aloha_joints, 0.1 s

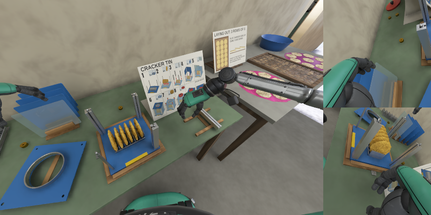R joints 78 65 -84 104 113 -59 -58, 438 -179 129, -2 3 -100, 7 100 3, 31, tips 15 23 125, 23 70 125, 7 69 125, -10 40 66, -21 39 60. L joints 68 95 -63 101 109 -56 -30, 456 442 224, 0 0 -100, -86 51 0, 96, tips 15 18 120, 21 -111 121, 4 -112 122, -12 -113 118, -28 -110 98. Torso joints 272. Base. Head -7 42. Camera 124 -10 545, 67 -9 -74, -12 -99 1
[1.184, 1.658, -1.100, 1.759, 1.911, -0.972, -0.523, 1.00, 0.015, 0.018, 0.120, 0.021, -0.111, 0.121, 0.004, -0.112, 0.122, -0.012, -0.113, 0.118, -0.028, -0.110, 0.098, 1.363, 1.135, -1.470, 1.819, 1.980, -1.027, -1.009, 0.33, 0.015, 0.023, 0.125, 0.023, 0.070, 0.125, 0.007, 0.069, 0.125, -0.010, 0.040, 0.066, -0.021, 0.039, 0.060, 0.272, 0.000, 0.000, 0.000, -0.122, 0.737]

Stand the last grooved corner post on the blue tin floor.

[1.185, 1.657, -1.100, 1.759, 1.910, -0.974, -0.522, 1.00, 0.015, 0.018, 0.120, 0.021, -0.111, 0.121, 0.004, -0.112, 0.122, -0.012, -0.113, 0.118, -0.028, -0.110, 0.098, 1.321, 1.179, -1.459, 1.678, 2.082, -1.188, -1.363, 0.33, 0.016, 0.023, 0.125, 0.023, 0.070, 0.125, 0.007, 0.069, 0.125, -0.010, 0.040, 0.065, -0.020, 0.039, 0.059, 0.272, 0.000, 0.000, 0.000, -0.122, 0.735]
